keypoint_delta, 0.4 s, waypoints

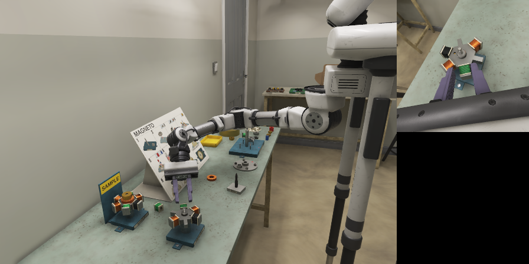R -64 455 713, 9 64 -76, -99 0 -12, 30. Base. Camera 551, -1 31 95, 100 4 0

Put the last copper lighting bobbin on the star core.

R538432635468549534426531553
